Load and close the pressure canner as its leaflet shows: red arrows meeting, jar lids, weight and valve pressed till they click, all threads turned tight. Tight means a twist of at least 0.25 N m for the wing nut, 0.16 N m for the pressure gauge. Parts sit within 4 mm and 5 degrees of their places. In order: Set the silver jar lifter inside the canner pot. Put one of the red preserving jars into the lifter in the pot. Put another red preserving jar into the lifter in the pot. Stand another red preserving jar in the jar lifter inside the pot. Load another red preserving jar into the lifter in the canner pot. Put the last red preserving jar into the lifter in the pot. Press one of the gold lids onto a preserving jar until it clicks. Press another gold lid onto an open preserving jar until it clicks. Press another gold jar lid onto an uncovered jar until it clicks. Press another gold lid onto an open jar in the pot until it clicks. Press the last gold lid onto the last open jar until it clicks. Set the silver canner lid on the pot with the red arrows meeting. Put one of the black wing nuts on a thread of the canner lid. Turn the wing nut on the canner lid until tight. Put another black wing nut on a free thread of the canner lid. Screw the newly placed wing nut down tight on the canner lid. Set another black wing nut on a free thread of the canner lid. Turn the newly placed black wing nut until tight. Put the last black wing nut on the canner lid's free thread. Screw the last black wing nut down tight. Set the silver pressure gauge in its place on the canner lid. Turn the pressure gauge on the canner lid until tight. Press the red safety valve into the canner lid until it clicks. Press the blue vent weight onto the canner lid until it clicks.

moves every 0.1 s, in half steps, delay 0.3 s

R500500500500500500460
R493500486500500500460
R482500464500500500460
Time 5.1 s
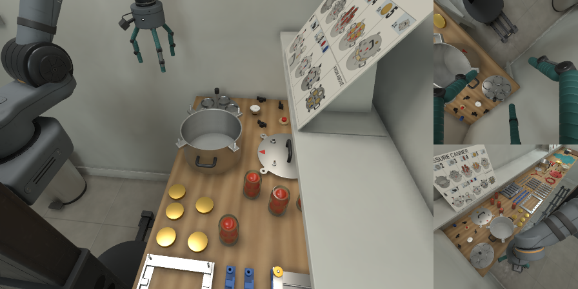C546 R443605461500600500401500514128e417504415

R474498448500500500460
R469498438500500500460
R473500443499500502460
R480500458498500501460
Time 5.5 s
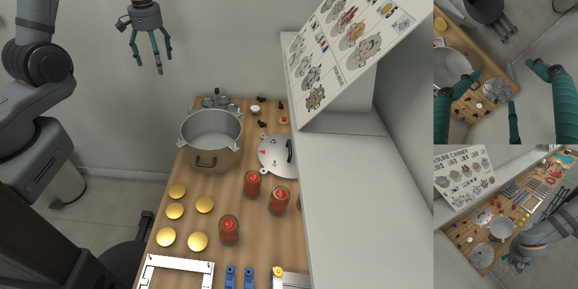C546 R439605454500600500401500514107e414500410

R490500477498500501460
R496500493498500499466
hold
hold
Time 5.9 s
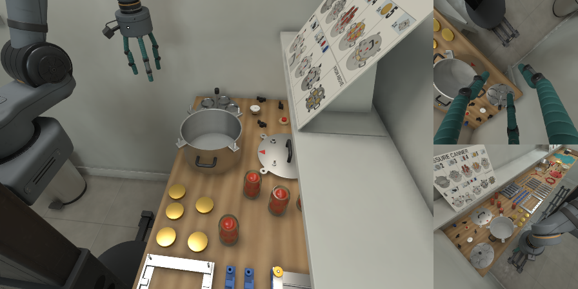C546 R435605445500600501401500514070e411496403

hold
hold
B500500498
B501500494
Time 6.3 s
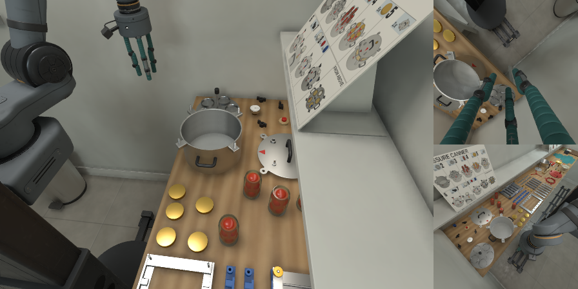C546 R435605444500600500401500514046e410496403

B501500488
B502500482
B502500476
B503500470
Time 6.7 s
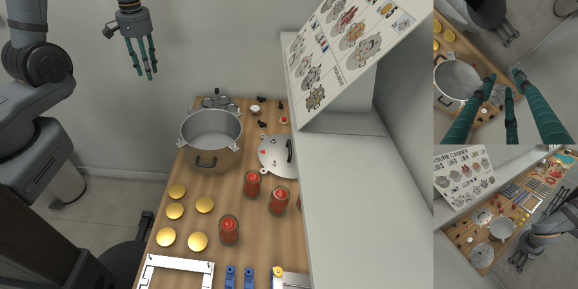C546 R436605444500600500401500515046e411496403

B503500464
B504501459
B505501453
B506500449
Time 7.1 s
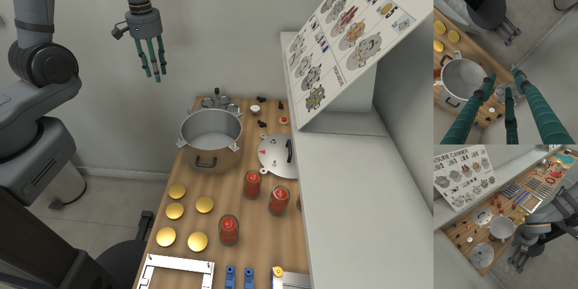C546 R447605439500600500403500525046e419496401

B506501444
B507502440
B508502436
B508503432
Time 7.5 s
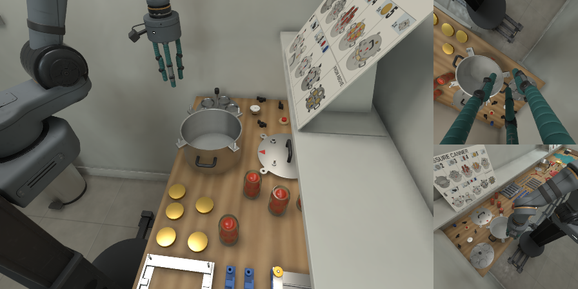C546 R464605429500600500408500540046e430496396

B508504428
B509504426
R500500498 B509504423
B509505420
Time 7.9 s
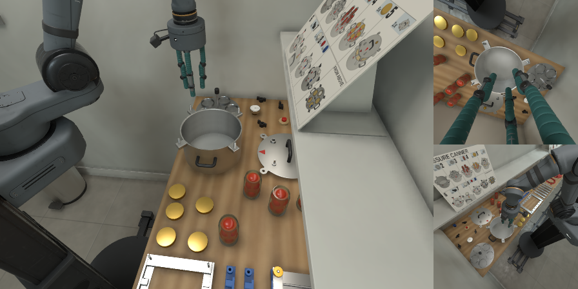C546 R483605413500600500418500558046e442496388

B509507419
B509508417
R498500501500500500500 B509508417
B509508417
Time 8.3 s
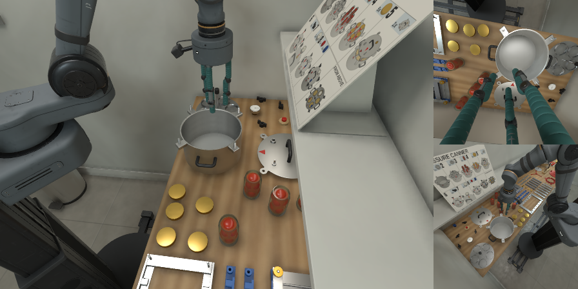C546 R498605393500600500432500574046e452496378

B508509416
B507510416
B507510418
B506510420
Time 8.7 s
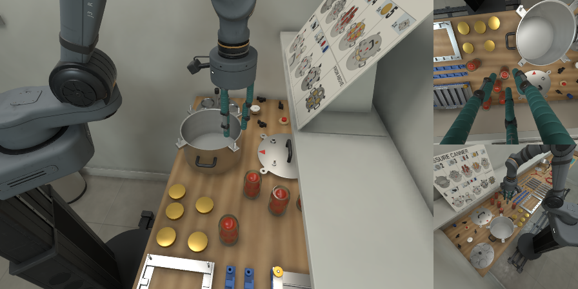C546 R508605366500600500453500589046e460496364

B504510422
B504509423
B504509426
B502509429
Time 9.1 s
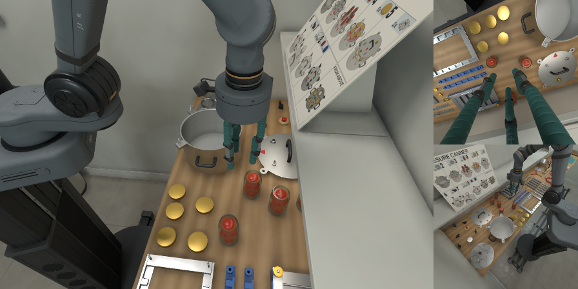C546 R510605335500600500480500598046e463496344

B502508433
B501508436
B500507440
B501506444
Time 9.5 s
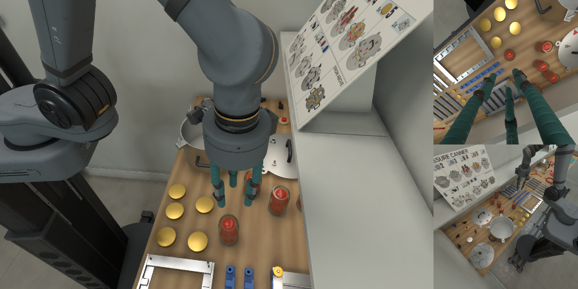C546 R505605314500600500500500600046e461496333

B500506449
B499505455
B500504460
B500504465
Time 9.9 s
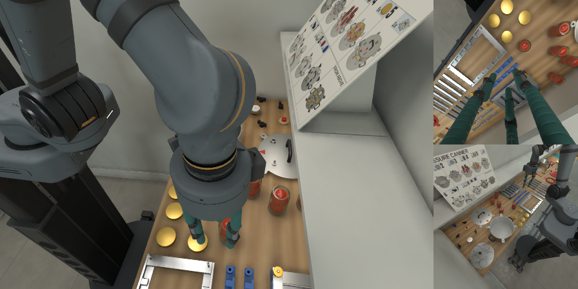C546 R496605295500600500518500598046e456496322

B500503471
B500502476
B499501482
B499501489
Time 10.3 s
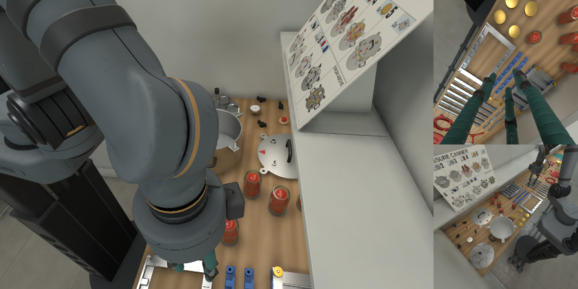C546 R487605283500600500530500595046e451496313

B500501495
hold
hold
hold
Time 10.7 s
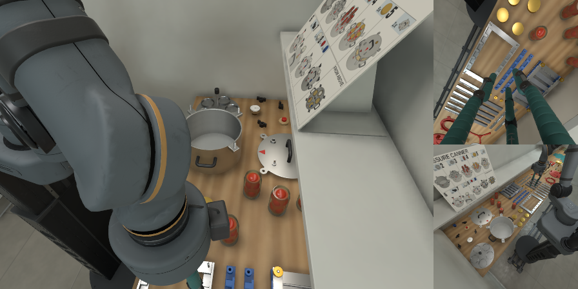C546 R484605279500600500534500594046e449496311

hold
E509501
E529502
E557504
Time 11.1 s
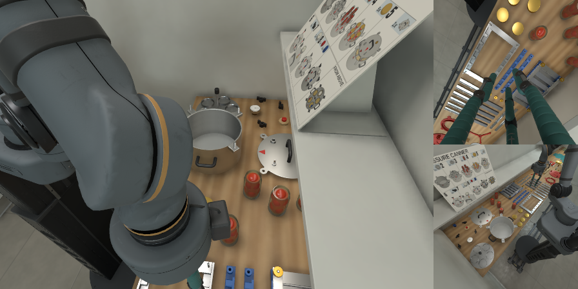C546 R484605280500600500534500594046e449496311

E587506
E615508
E637510
E652511
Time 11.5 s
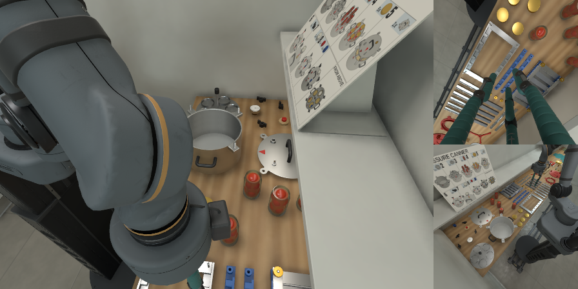C546 R484605280500600500534500594046e449496311

E658512
E657512
E647511
E629509
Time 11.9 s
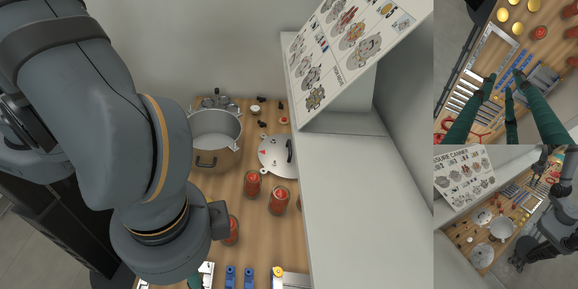C546 R484605280500600500534500594046e449496311

E605507
E575505
hold
hold
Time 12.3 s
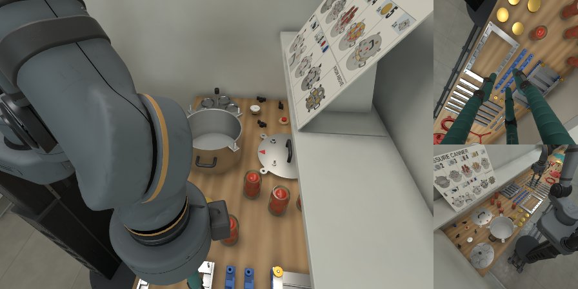C546 R484605280500600500534500594046e449496311

hold
hold
hold
hold
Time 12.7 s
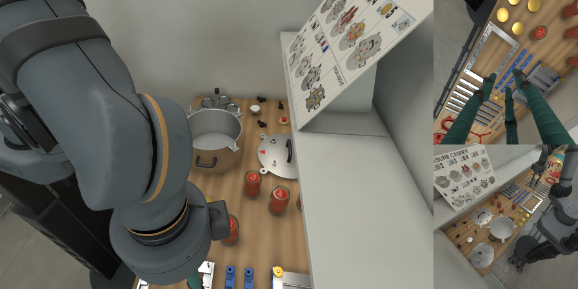C546 R484605280500600500534500594046e449496311

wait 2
R500508500e500508500
R500518500e500518500
R500530500e500530500
R500540500e500538500
R500548500e502544498
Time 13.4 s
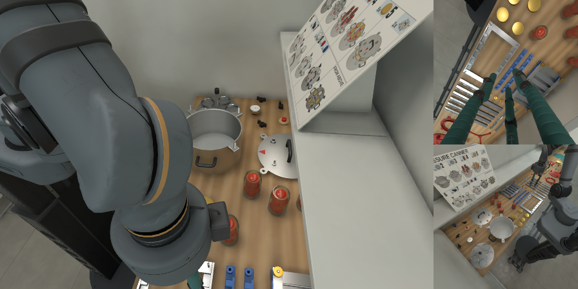C546 R484606280500600500534500594046e449497311

R500550500e504544498
R500548500e502542498
R500542500e500540498
R500536500e498538500
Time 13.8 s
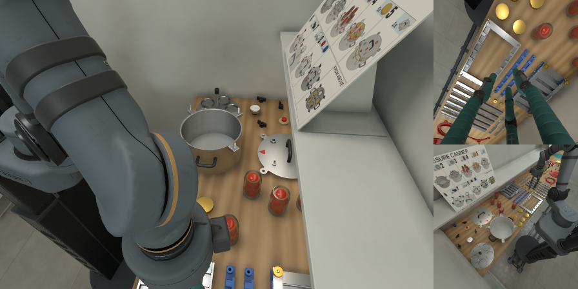C546 R484617280500600500534500594046e450507311

R500538500e500538502
R500538500e500540502
R500538500e498540500
R500540500e498540500
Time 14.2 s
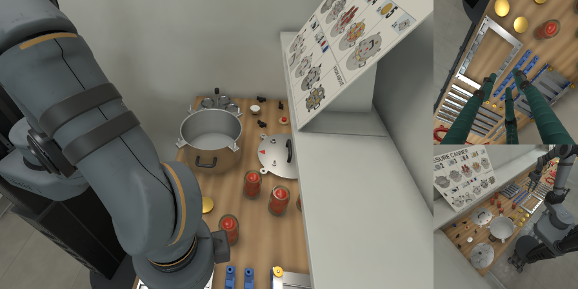C546 R484625280500600500534500594046e450514311

R500540500e500540500
R500540500e500540502
R500540500e500540502
R500540500e500540500
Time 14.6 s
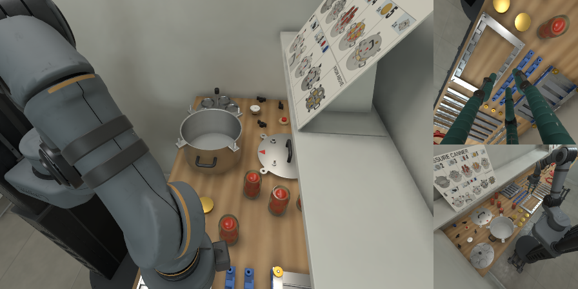C546 R484635280500600500534500594046e450525311

R500540500e500540500
R500538500e498540500
R500532500e496538504
R500522500e494532506
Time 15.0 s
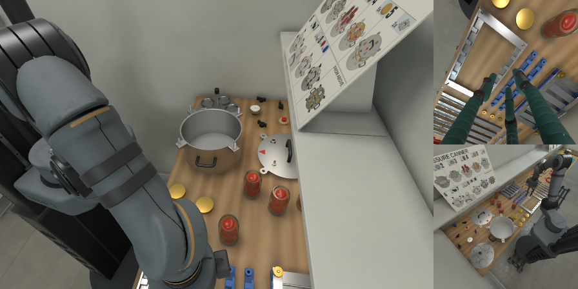C546 R484643280500600500534500594046e450532311

hold
hold
hold
hold
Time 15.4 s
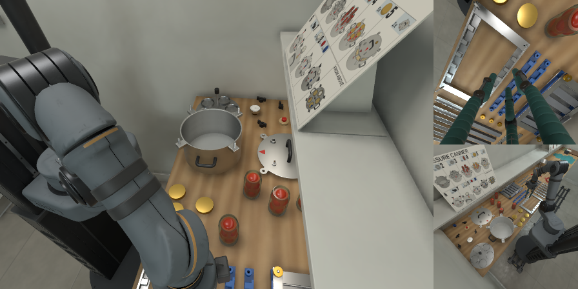C546 R484649280500600500534500594046e449540312

hold
R511498523498496498500
R523496548494494494500
R537492575493490490500
R546490591491486485500
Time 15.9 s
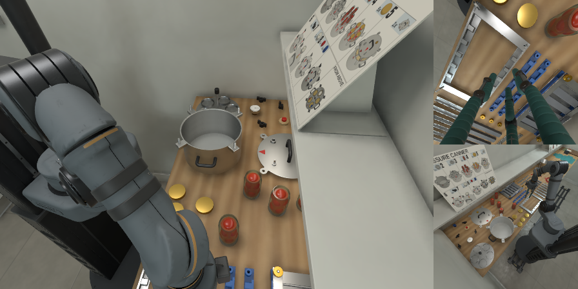C546 R484649280500600500534500594046e449540313

R554490604491484483500
R557490610493482482500
R557488612495482484500
R555486612497480486500
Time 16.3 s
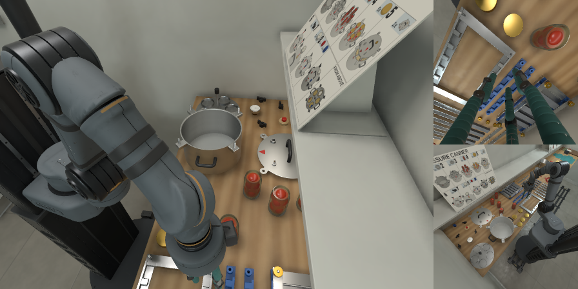C546 R493647297510599494525504597046e447536328

R553486614501480492500
R551486615502480498500
R549486617500478504500
R545486617499478510500
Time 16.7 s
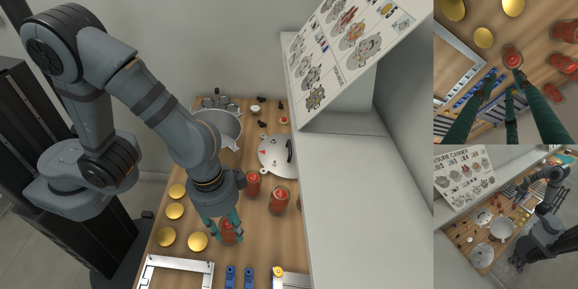C546 R505645319521597492513506599046e445535339

R539484619497480512500
R535484618495480512500
R530486620495478510500
R526488622496480508500
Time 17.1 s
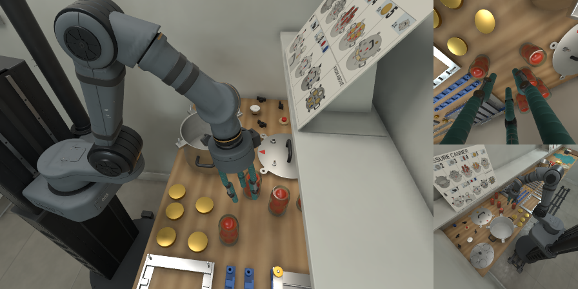C546 R516641348518598495495506600046e454537354

R520490624498480506500
R516492625500476504500
R512494625502476502500
R510494625502476502500
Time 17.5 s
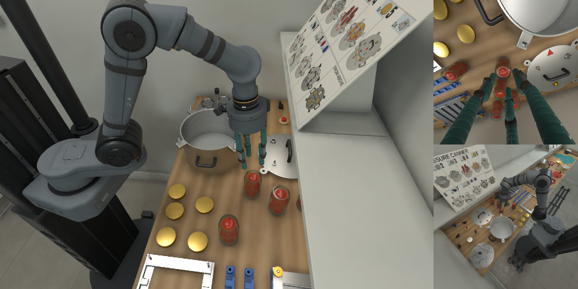C546 R523638375511599493480509597046e463541369

R508492627502474502500
R504488627502474504500
R496486624502478506500
R488486623500480506500
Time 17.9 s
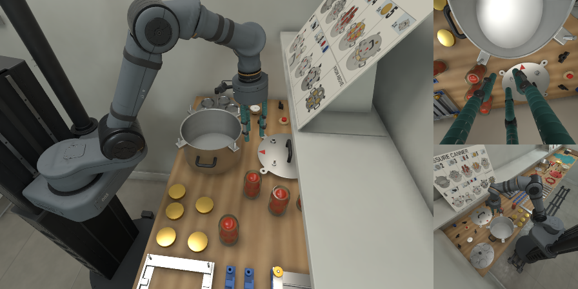C546 R525636400510599494464509593046e467545380

R478490623500480506500
R464496620502482506500
R453504615502482506500
R443510611502482506500
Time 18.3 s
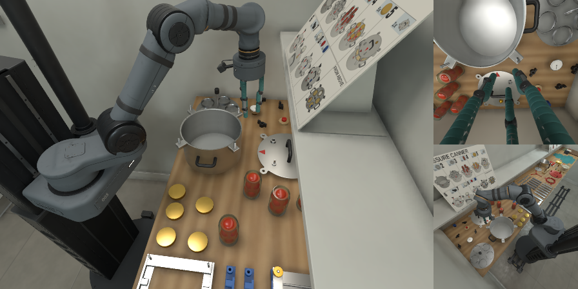C546 R524633431505600496446506584046e472556402

R435516604504482504500
R430520600504484502500
R430520592504484502500
R433520584504486502500
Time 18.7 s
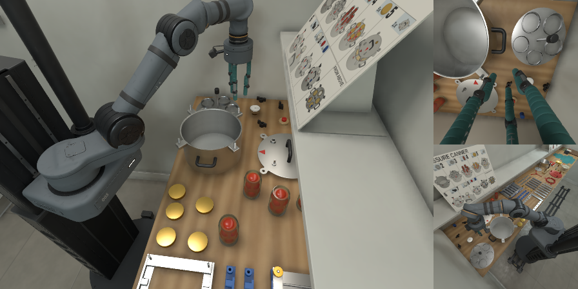C546 R514634453501600496436503577046e471564416

R444518569504488500500
R455514553502490498500
R466508538502494498500
R476506527502496500500
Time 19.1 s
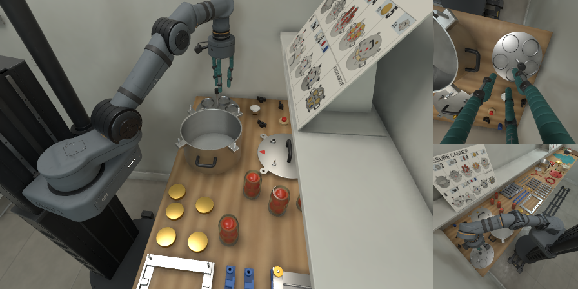C546 R499638474499600498427500569046e463569429

R489504513502498500500
hold
hold
hold
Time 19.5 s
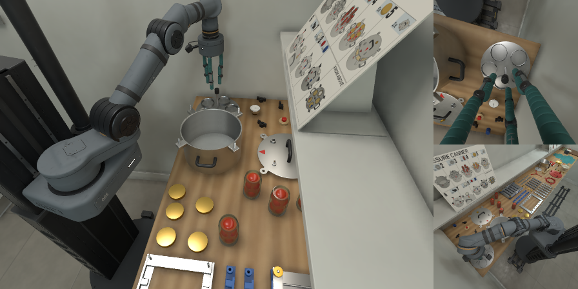C546 R490641484500600499423500564046e458572435

hold
R512502499
R524508496
R524524494
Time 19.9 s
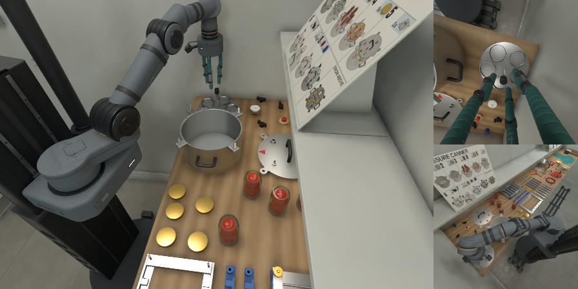C546 R490641484500600500424500565046e458571434

R518534497
R510536499
R504532500
R500524500
